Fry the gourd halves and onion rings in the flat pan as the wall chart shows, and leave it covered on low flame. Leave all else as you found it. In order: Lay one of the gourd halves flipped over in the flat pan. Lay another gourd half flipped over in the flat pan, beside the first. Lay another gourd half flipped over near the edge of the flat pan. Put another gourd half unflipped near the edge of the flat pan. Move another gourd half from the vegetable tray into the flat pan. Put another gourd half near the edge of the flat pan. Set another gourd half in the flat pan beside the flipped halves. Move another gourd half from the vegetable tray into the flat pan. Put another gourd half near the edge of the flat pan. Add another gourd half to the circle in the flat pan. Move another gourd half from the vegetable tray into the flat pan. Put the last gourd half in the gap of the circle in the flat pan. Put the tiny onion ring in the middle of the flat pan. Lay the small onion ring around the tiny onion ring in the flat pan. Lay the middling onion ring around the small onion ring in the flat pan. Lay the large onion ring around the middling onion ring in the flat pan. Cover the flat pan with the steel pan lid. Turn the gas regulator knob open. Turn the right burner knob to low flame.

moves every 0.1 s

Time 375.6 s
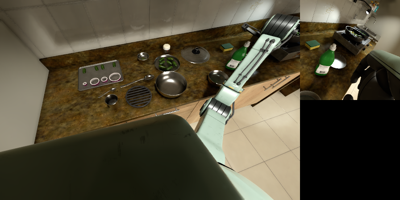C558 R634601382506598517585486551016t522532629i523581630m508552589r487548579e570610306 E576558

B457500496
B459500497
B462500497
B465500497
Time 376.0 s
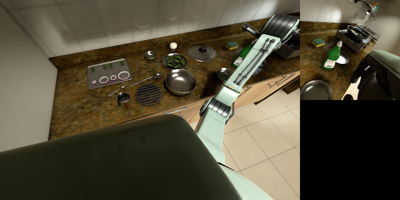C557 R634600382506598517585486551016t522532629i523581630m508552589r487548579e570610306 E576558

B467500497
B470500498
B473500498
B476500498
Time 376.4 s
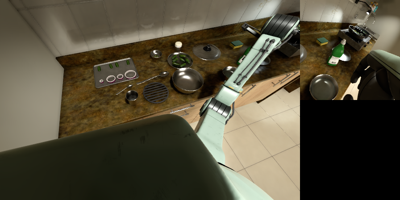C557 R634600382506598517585486551016t522532629i523581630m508552589r487548579e570610306 E576558

B478500498
B481500499
B484500499
B487500499
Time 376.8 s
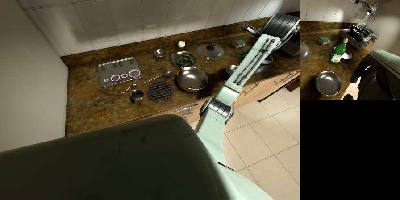C557 R634600382506598517585486551016t522532629i523581630m508552589r487548579e570610306 E576558

B490500499
B493500500
B496500500
hold
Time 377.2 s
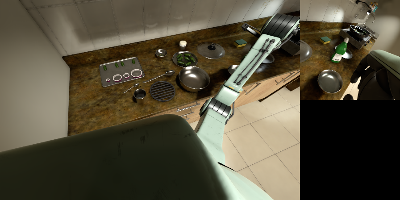C558 R634600382506598517585486551016t522532629i523581630m508552589r487548579e570610306 E576558

hold
hold
B500500502
B501500507
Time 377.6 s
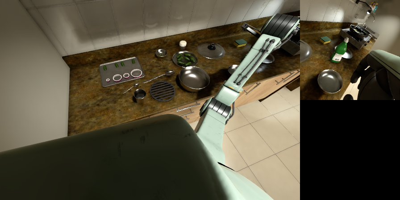C558 R634601382506598517585487551016t522532629i523581630m508552589r487548579e570610306 E576558

B502500514
B502500521
R499500501 B503500528
B504500534
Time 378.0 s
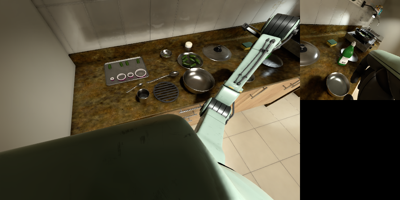C558 R634601382506598517585487551016t522532629i523581630m508552589r487548579e570610306 E576558

R499500501 B504500539
B505500544
B506500549
B506500553
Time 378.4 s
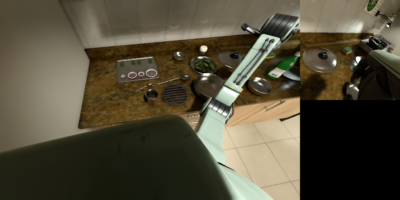C557 R634601382506598517585487551016t522532629i523581630m508552589r487548579e570610307 E576558

B506500557
R499499500 B507500561
B507500564
B507501565
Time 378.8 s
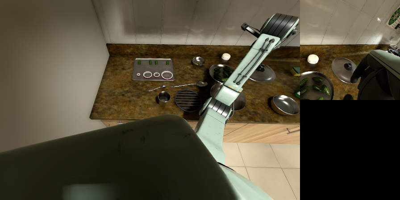C558 R634600382506598517585487551016t522532629i523581630m508552589r487548579e570610307 E576558

R499500500 B508501567
R499500500 B508501568
B508501567
B508501567
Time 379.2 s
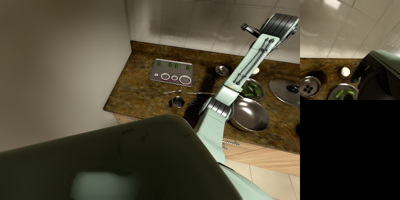C558 R634601382506598517585487551016t522532629i523581630m508552589r487548579e570610307 E576558

B508501566
B507501565
B507501562
B507501559
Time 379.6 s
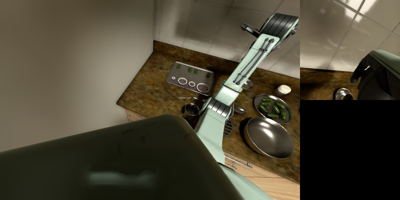C558 R634601382506598517585487551016t522532629i523581630m508552589r487548579e570610307 E576558

B506501555
B505501551
B505500547
B505500542
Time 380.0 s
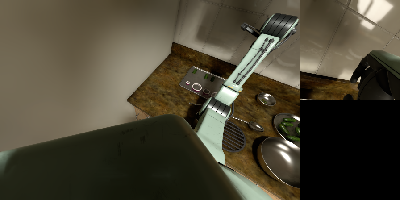C558 R634601382506598516585487551016t522532629i523581630m508552589r487548579e569610308 E576558

R501500499 B504500537
B503500531
B503500525
R500499499 B502500519
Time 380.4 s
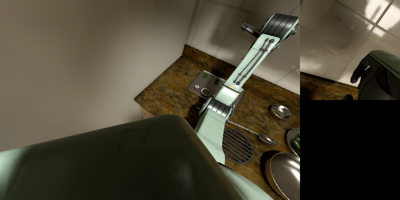C558 R634601382506598517585487551016t522532629i523581630m508552589r487548579e570610307 E576558

B501500512
R501500499 B501500505
hold
R501500499
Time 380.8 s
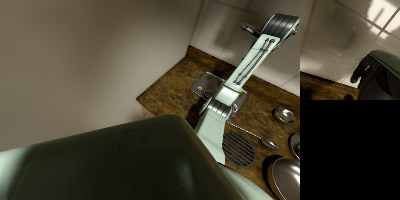C558 R634601382506598517585486551016t522532629i523581630m508552589r487548579e570610306 E576558

hold
hold
R500515499500509501500
R501531498500519503500
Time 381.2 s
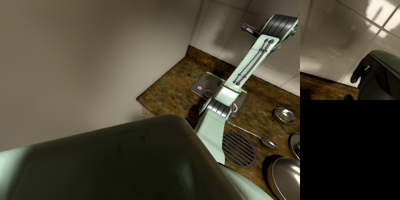C557 R635603382506598516588487546016t522532629i523581630m508552589r487548579e569612307 E576558

R501538499500522504500
R502538499500523503500
R501539498500524503500
R500539496500524503500
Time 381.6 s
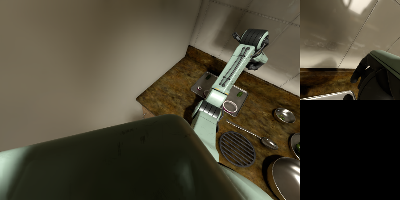C558 R635618381505599515598492517016t522532629i523581630m508552589r487548579e563617307 E576558

R500538496500523503500
R501538497500523502500
R501538496500524502500
R500538496500523502500
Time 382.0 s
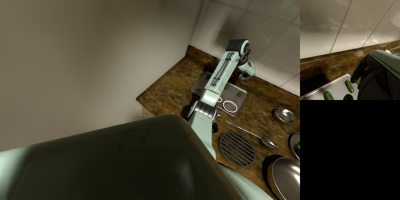C558 R635637379506599513597497477016t522532629i523581630m508552589r487548579e559618308 E576558

R499535496500522502500
R499530496501519502500
R500517497501511501500
R500506499500504501500
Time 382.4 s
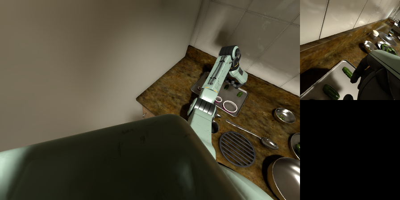C558 R635650377507599512588500452016t522532629i523581630m508552589r487548579e559616310 E576558

hold
hold
R507515508504503497500
R514529515508507495500
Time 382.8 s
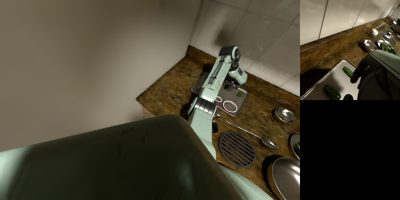C557 R637652379509599514586500449016t522532629i523581630m508552589r487548579e559615311 E576558

R513531513508506496500
R508524508506504498500
R503518503503502499500
R502512501
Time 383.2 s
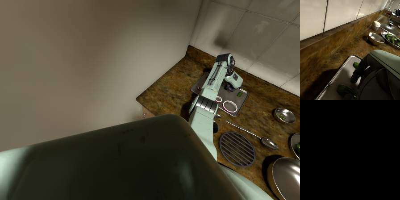C558 R641663383513597522583501444016t522532629i523581630m508552589r487548579e560613312 E576558

R504508498
R507503496
R508502494
R508502494
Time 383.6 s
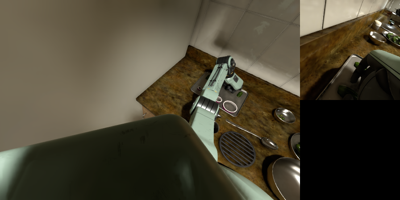C558 R643666382514597522583501444016t522532629i523581630m508552589r487548579e561613311 E576558

R508503495
R507502496
R506501502
R504500507
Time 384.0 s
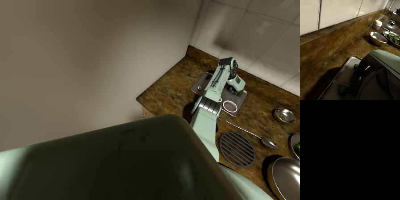C558 R646667381513597522583501444016t522532629i523581630m508552589r487548579e563612311 E576558

R501502506
R500504502
R499504500
Rt501500500
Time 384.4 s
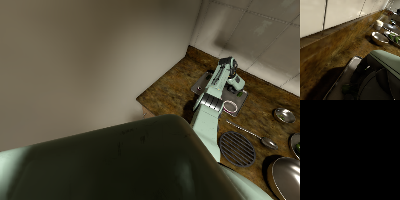C557 R647667383514597522583501444015t522532629i523581630m508552589r487548579e564609312 E576558

hold
hold
Rt500503501i500497501
Rt500504501i501496501
hold
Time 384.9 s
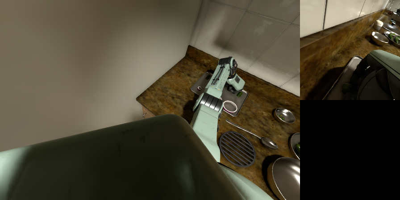C557 R647667383514597522583501444011t523535629i524578630m508552589r487548579e564609312 E576558

Rt500503500i501495500
Ri500495500
Rt499497500i499500500
Rt500501498i500497498m500500499r500500499
Rt500506497i501494497m500500496r500500496
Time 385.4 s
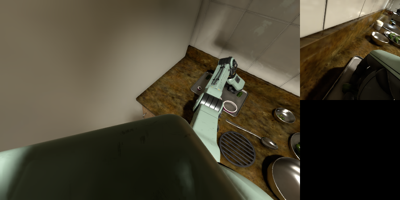C557 R647667383514597522583501444010t523535628i524575630m508552589r487548579e564609312 E576558

Rt501509497i502492497
Rm500500496r500500496
R500499500t501509497i502490496m500500496r500500497
R500494500t500510497i501490496m500500496r500500497
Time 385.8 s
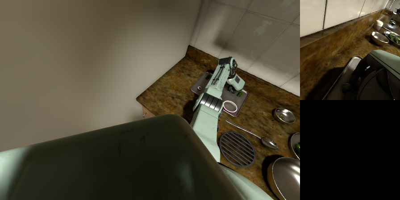C557 R647667383514597522583501444009t523536628i525575630m508552583r487548574e564609312 E576558

R500486500t500508497i500491497m500500496r500501497
R500478499t500505498i500495498m500500496r500501497
R496472499500499499500i500496499m500500496r500501497
R490468500499497498500i501496498r500501497
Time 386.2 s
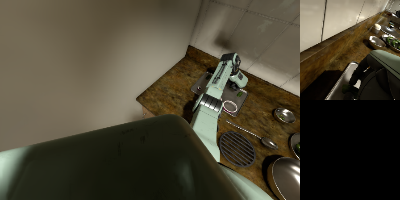C558 R646658382514597522583501444008t522536629i524574631m508552578r487549570e563611312 E576558

R484468500498494496500m500501498
R478470500498491495500t500506497i501494497r500501498
R472475499497489494500t500507497i501493497m500501499r500502499
R469475499497488493500t501509496i502492496
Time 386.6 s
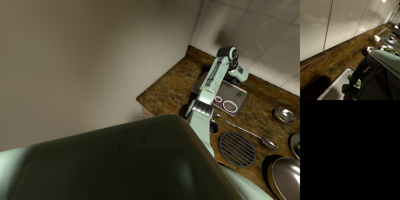C558 R637645382519596521589493455009t522536629i524574631m508553576r487551568e556620309 E576558

R464473498497487492500t501510496i502491496
R461470498497485492500i502490495
R459468497496484492500t501511496i501489495
R459467497496484491500
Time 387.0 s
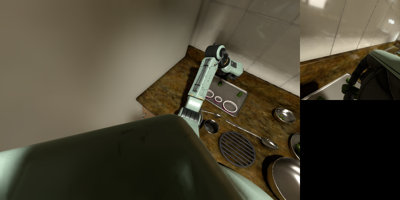C558 R621632381526594522595480476009t522536629i524574631m508554576r487552568e545630305 E576558

R458468496496484491500
R458469496497484491500
R458468496497484491500
R459467496497484491500
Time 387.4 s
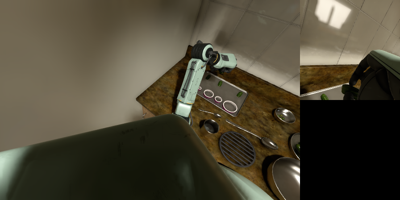C558 R603617379533591525594465500009t522536629i524574631m508554576r487552568e536637302 E576558

R459467496497483491500
R460469496497484491500
R463472496497486492500
R471477497498488493500
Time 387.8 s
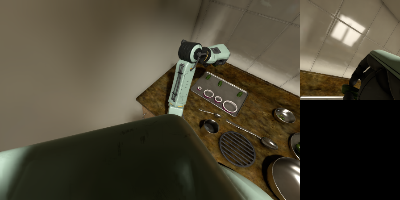C558 R586604377539587529586454523009t522536629i524574631m508554576r487552568e528639301 E576558

R485488499
R496497501t501511495i502491496
Rt501508496i501493497
Rt501506497i501496498
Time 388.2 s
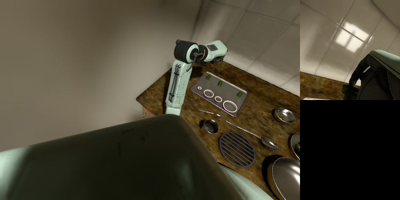C558 R582601377540586531583451528009t522536629i524574631m508554576r487552568e526639301 E576558

hold
Ri501495498 B499500496
B499500489
B498500481
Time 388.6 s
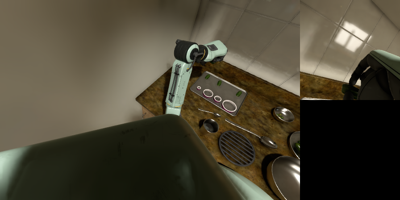C558 R582601377540586531583451528009t523536629i524574631m508554576r487552568e527639302 E576558

B497500475
R501500499 B496500469
B496500463
B495500457
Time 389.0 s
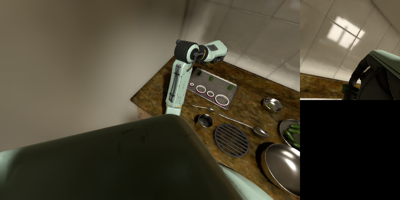C558 R582601377540586531583451528009t523536629i524574631m508554576r487552568e527639301 E576558

R501500499 B494500452
B494500447
R500499499 B493500444
B493500440
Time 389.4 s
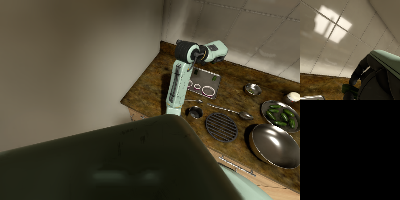C558 R582601377540586531583451528009t523536629i524574631m508554576r487552568e527639301 E576558

B492500437
B492501434
B492501433
B492501432
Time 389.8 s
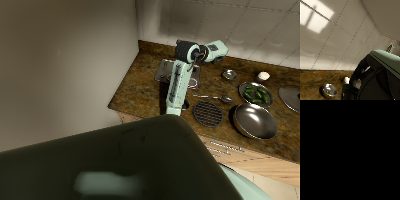C558 R582600377540586531583451528009t523536629i524574631m508554576r487552568e527639301 E576558

B492501433
B492501433
B492501434
B492501436
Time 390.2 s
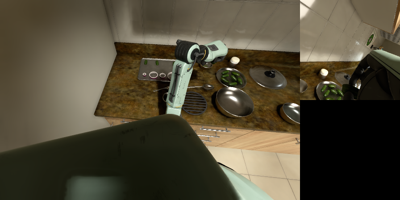C558 R582601377540586531583451528009t523536629i524574631m508554576r487552568e527639301 E576558

B493501439
B493501442
B494501446
B494501450
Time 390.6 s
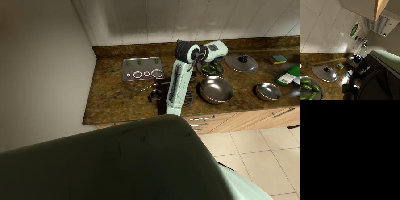C558 R582601377540586531583451528009t523536629i524574631m508554576r487552568e527639301 E576558

B495500455
B495500460
B496500466
R499500500 B497500471
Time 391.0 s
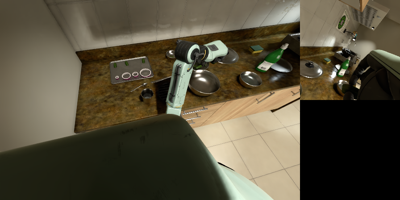C558 R582600377540586531583451528009t523536629i524574631m508554576r487552568e527639301 E576558

B498500478
B498500485
R499500501 B499500492
hold
